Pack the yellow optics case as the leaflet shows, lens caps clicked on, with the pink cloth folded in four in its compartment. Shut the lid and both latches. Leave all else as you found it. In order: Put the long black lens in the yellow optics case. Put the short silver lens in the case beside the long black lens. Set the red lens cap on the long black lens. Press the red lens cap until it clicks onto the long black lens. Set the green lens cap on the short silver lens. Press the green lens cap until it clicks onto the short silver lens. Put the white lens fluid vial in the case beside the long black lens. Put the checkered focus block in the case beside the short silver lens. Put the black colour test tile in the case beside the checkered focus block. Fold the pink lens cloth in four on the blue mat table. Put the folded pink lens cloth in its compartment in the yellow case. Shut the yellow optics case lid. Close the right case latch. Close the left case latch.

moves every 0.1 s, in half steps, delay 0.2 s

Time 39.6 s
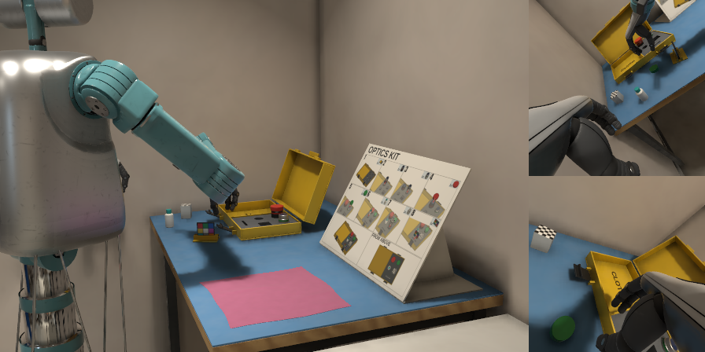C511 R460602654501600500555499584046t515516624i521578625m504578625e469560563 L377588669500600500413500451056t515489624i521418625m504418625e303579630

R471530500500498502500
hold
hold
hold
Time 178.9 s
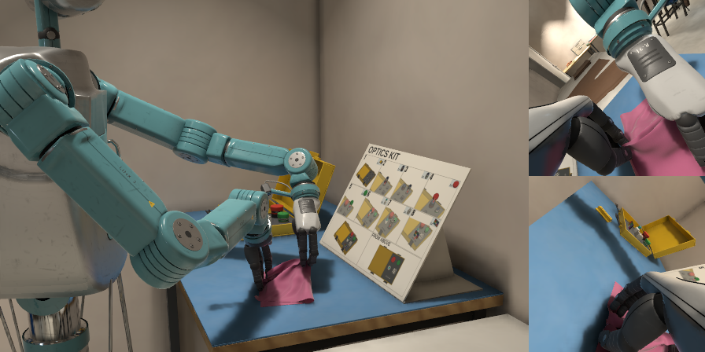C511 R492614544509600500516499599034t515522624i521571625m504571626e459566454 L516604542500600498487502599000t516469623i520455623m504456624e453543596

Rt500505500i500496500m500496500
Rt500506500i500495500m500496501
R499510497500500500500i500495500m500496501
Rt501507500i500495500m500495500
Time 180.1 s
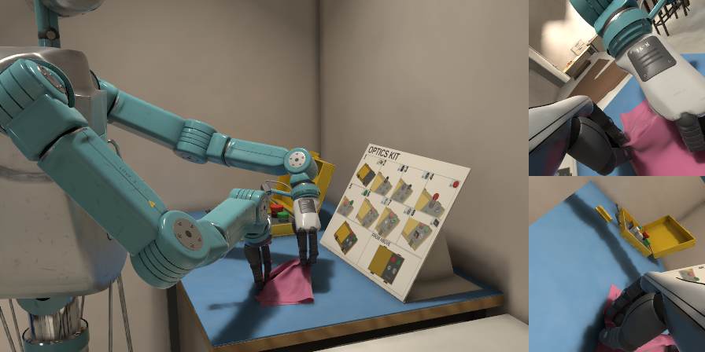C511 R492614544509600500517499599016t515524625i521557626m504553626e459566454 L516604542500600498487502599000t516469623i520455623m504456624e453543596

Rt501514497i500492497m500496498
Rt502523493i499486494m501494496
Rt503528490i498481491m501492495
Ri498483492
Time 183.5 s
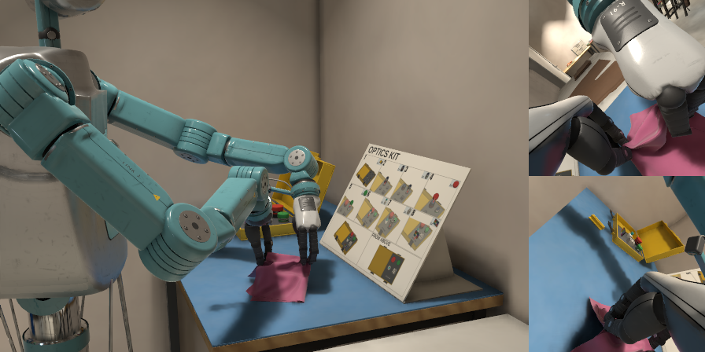C511 R492603544509600500516499599000t515539624i521547624m503545625e463563453 L516603541500600498487502599000t516468623i520455623m504456624e453543596

hold
Lt501486495i500509496m500502498
Lt500496498i501495501m500489501
Lt499509501i500479503m500477502
Lt499516501i499468502m500469502
Lt499518502i499475501
Lt500511501i499483500m500485500
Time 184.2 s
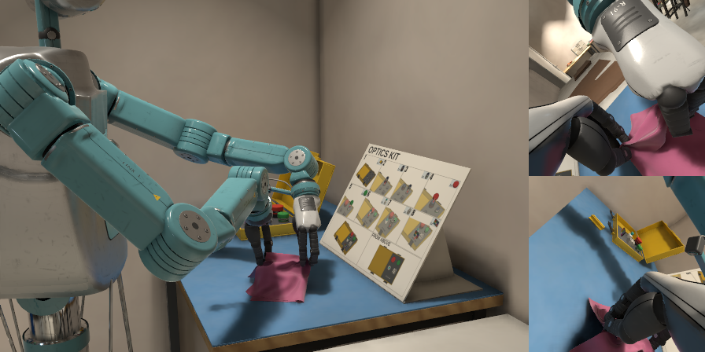C511 R492603544509600500516499599000t515539624i521547624m503545625e463563453 L516603541500600498487502599012t515471623i522445625m504442625e453543596

Lt500504500
Li500496500
hold
hold
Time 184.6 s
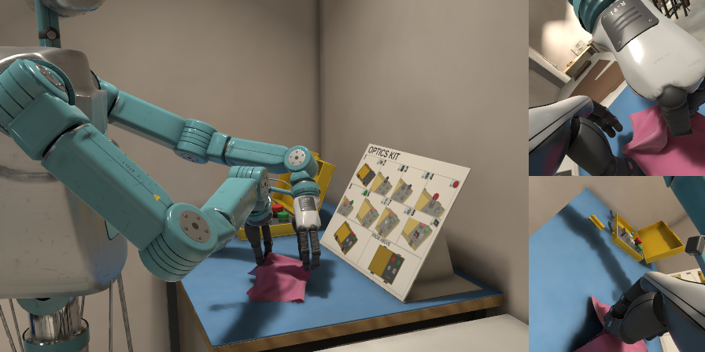C511 R492603544509600500516499599000t515539624i521547624m503545625e463563453 L516603541500600498487502599048t515484624i521422626m504421626e453543596

L494500501
L482500505501504503500
L470502509501506506500
L461506512500508507500
L460512510500506507500e486506524
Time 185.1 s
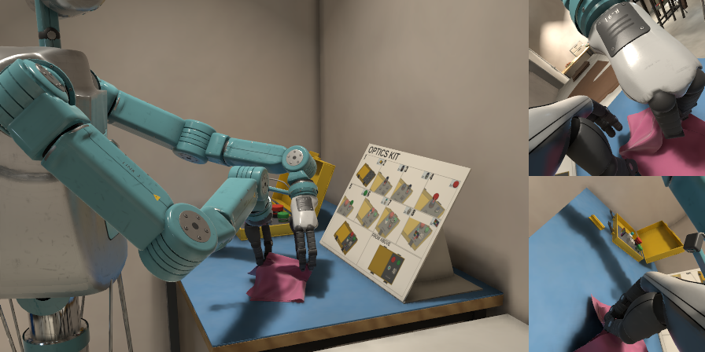C511 R492603544509600500516499599000t515539624i521547624m503545625e463563453 L514603542499600498488502599048t515484624i521422626m504421626e452544597

L472520506e490506515
L486520503
hold
hold
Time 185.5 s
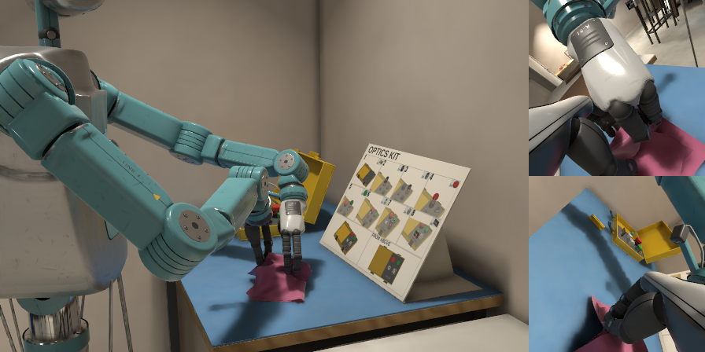C511 R492603544509600500516499599000t515539624i521547624m503545625e462563453 L507606544495600499491501600048t515484624i521422626m504421626e449545602

hold
L500498500t500495500i500505499m500505499
L500494500i500506499
Lt500495500i500505500m500505500
Lt500496500i500504500m500504500
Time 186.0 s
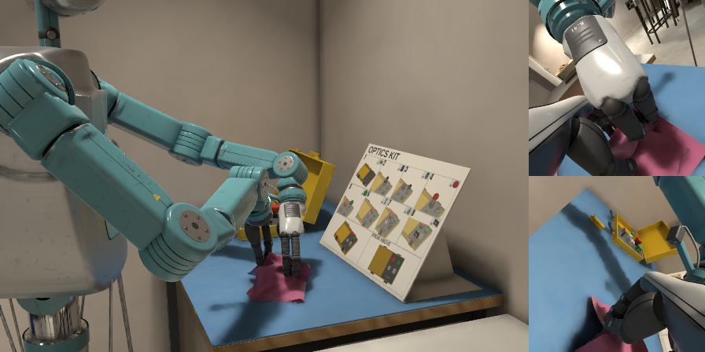C511 R492603544509600500516499599000t515539624i521547624m503545625e462563453 L506606544495600498491501600044t515482624i521424625m504423625e449546602

Lt500496500i500504500m500504500
Li500505500m500505500
Lt500496500i500504500m500505500
Lt500496500i500504500m500505500
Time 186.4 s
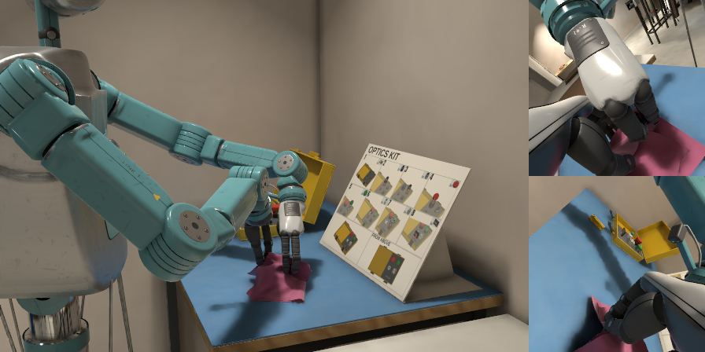C511 R492603544509600500516499599000t515539624i521547624m503545625e462563453 L506606544495600499491501600033t515477624i521430625m504429625e449545602

Lt500496500i500504500m500505500
Lt500496500i500504500m500505500
Lt500496500i500504500m500505500
Lt500496500i500505500m500505500
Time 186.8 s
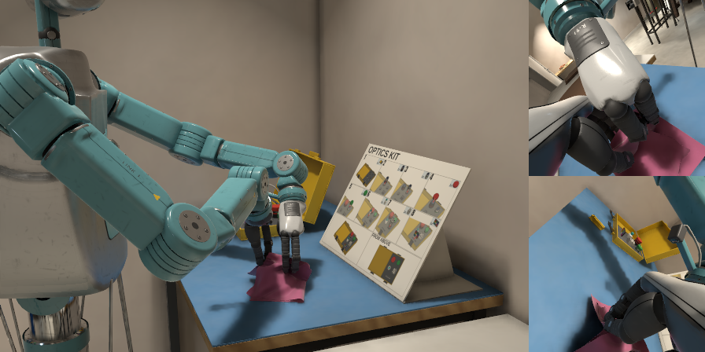C511 R492603544509600500516499599000t515539624i521547624m503545625e462563453 L506606544495600498491501600024t515473624i521435625m504435625e449545602

Lt500496500m500505500
Lt500496500i500505500m500505500
Lt500496500i500505500m500505500
Lt500496500i500505500m500505500
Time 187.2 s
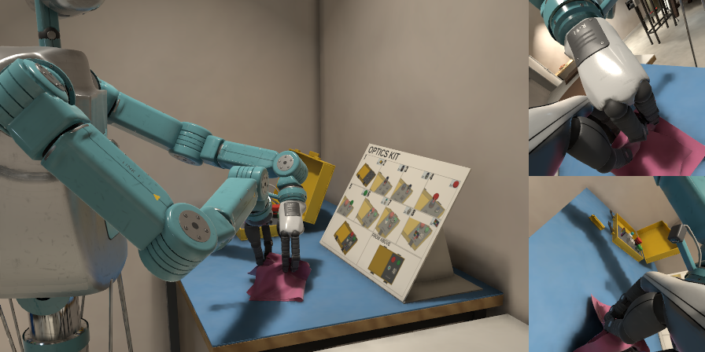C511 R492603544509600500516499599000t515539624i521547624m503545625e462563453 L506606544495600498491501600014t515469624i521440625m504441625e449545602

Lt500495500i500505500m500505500
Lt500495500i500505500m500505500
Lt499495500i500506500m500505500
Lt499495500i500506499m500505500
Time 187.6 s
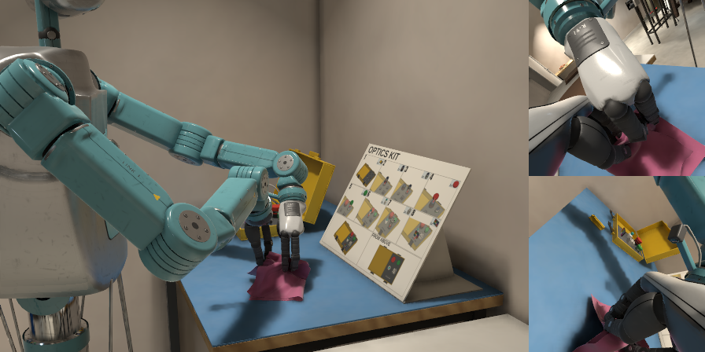C511 R492603544509600500516499599000t515539624i521547624m503545625e462563453 L506606544495600498491501600003t516464624i521445626m504447625e449545602

Lt500494500i500507498m500505500
Lt500492499
Lt501489497i499508498m501504498
Lt502479492i497514495m501507496
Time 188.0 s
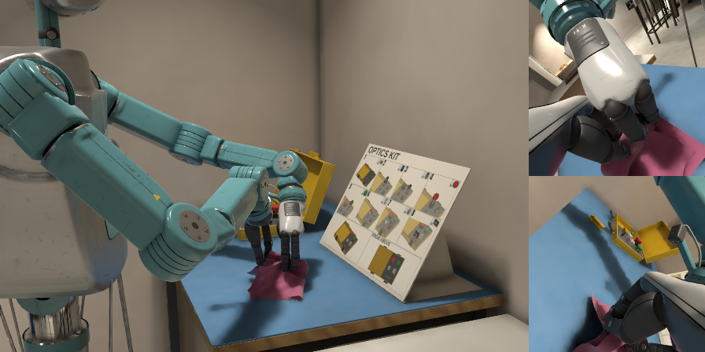C511 R492603544509600500516499599000t515539624i521547624m503545625e462563453 L506606544495600498491501600000t515463626i522448626m503451626e449545602

Lt503470487i496521491m501510494
Rt502517493 Lt503469486i497521490m501510494
hold
hold
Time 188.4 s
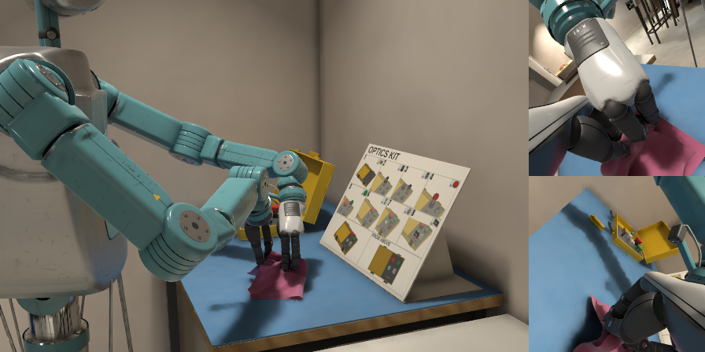C511 R492603544509600500516499599000t515539624i521547624m503545625e462563453 L506606544495600498491501600000t515462626i521449626m502453626e449545602

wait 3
Rt502516494i498489495m501496497
Rt501506497i499500499m501505499
Rt501494500i501513501m500515500
Rt501489501i501517501m500515500
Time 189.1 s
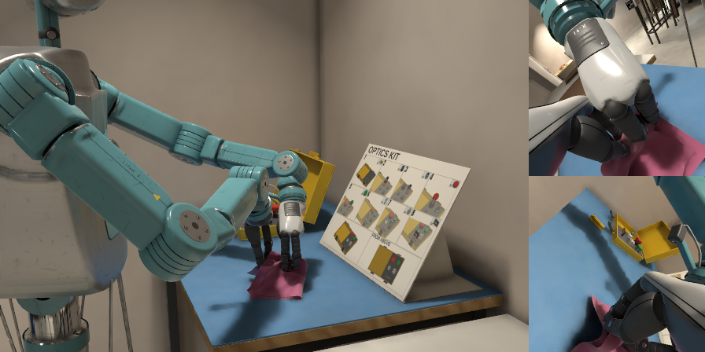C511 R492603544509600500516499599000t515539624i521547624m503545625e462563453 L506606544495600498491501600000t515462626i522449626m502453625e449545602

Rt502488502i501519501m500516501
Rt500493501i500510500m501509501
Ri500503500
Rm500501500
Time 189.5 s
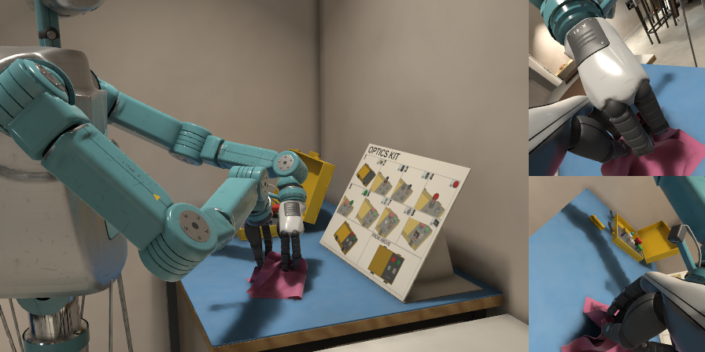C511 R492603544509600500516499599016t515531624i521562626m504561625e462563453 L507606544495600499491501600000t515462626i522449626m502453625e449545602

R496498499 L500496500
R484496499 L500490500
R471492497 L500482500
R461490491 L500474500
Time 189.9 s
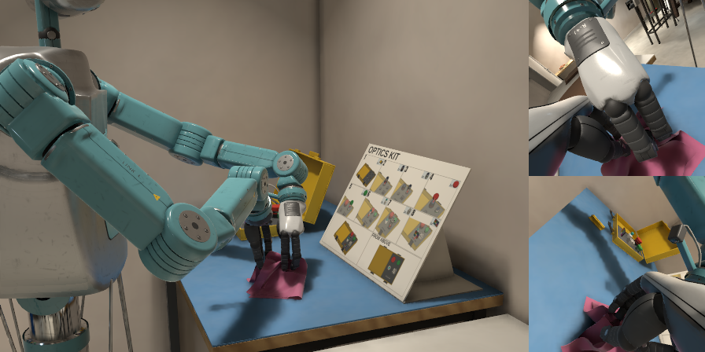C511 R492603544509600500516499599022t515528624i521566626m504566625e462563453 L506605544495600498491501600000t515462626i522449626m502453625e449545602

R454486479 L500470500
R455484463 L500470500
R463484459 L500472500
R473490465 L500476500
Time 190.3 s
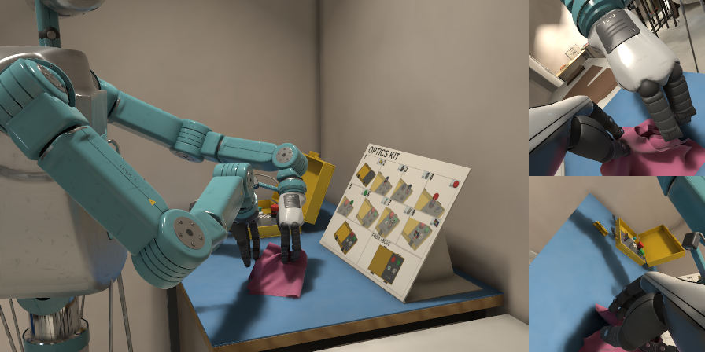C511 R484600542509600500517499599022t515528624i521566626m504566625e460565450 L507600544495600498491501600000t515462626i522449626m502453625e449544604

R484494477 L500484500
hold
hold
hold
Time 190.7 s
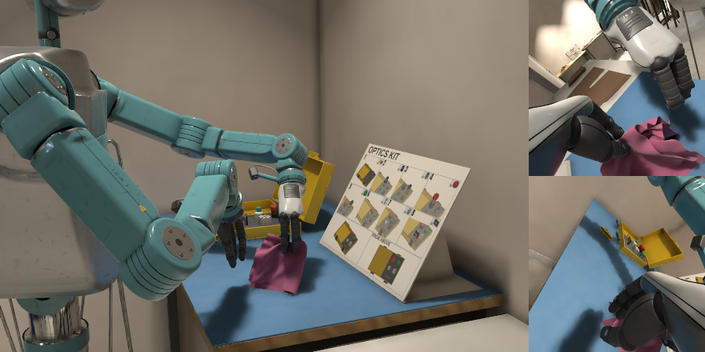C511 R478598535509600500517499599022t515528624i521566626m504566625e458565442 L506595544495600498491501600000t515462626i522449626m502453625e450542605

L500500500
hold
hold
hold
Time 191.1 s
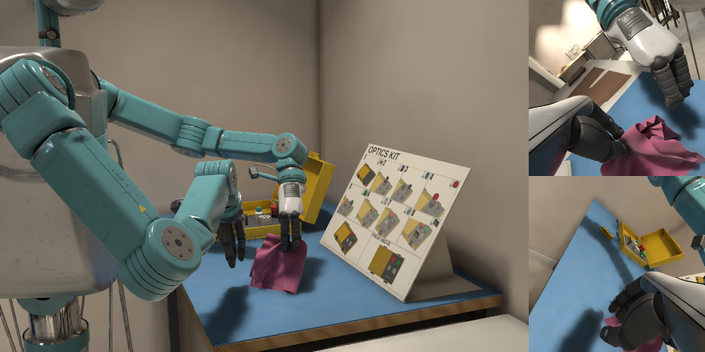C511 R478598534509600500516499599022t515528624i521566626m504566625e458565442 L507595544495600498491501600000t515462626i522449626m502453625e450542605

hold
hold
hold
hold
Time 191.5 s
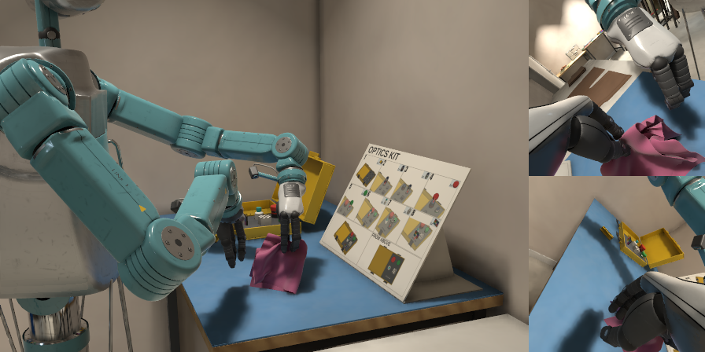C511 R478598534509600500516499599022t515528624i521566626m504566625e458565442 L507595544495600498491501600000t515462626i522449626m502453625e450542605

hold
R499494497 L500480500
R502490494 L499458502
R504486486500504500500 L496436509
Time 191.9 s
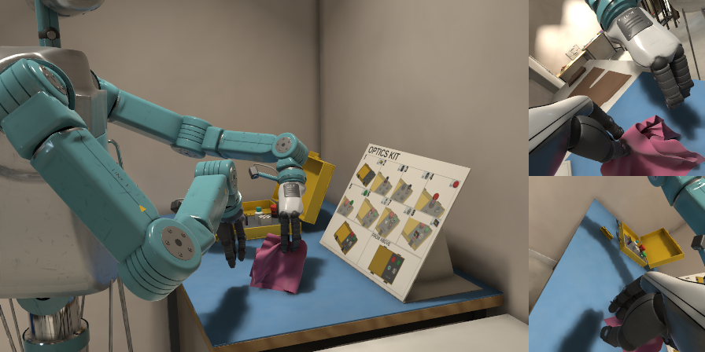C511 R478598534509600500516499599022t515528624i521566626m504566625e458565442 L506595544495600498491501600000t515462626i522449626m502453625e450542605

R505486477499510502500t500497500i500503500m500503500 L491428521500494500500
R507484471501514503500t500492500i500508500m500508500 L480448542500480500500e475476560
R509484468502516501500t500486500i500514500m500513500 L468474560500468500500e453486579
R510484463500518500500t500483500i500517500m500517500 L463488571502464501500
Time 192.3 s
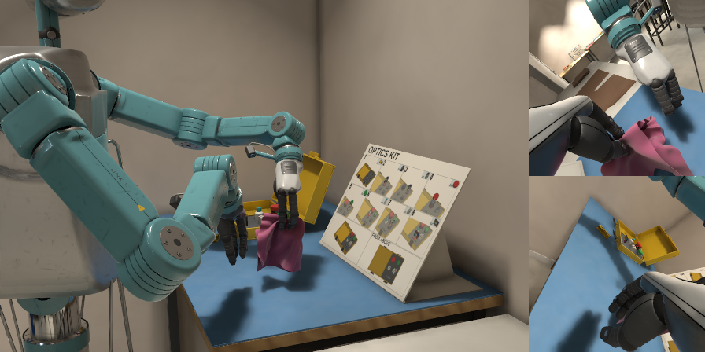C511 R479595531508600499521499598025t515527624i521567626m504567625e458565440 L505582547496600498488501599000t515462626i522449626m502453625e449537610

R509484461499518502500t500482500i500518500m500518500 L463492571502462501500
R510484459501518503500t500484500i500515500m500515500 L464494569500462500500
R510486459501520503500t500490500 L464496569500462500500
R512488460502520501500 L464496572502462501500
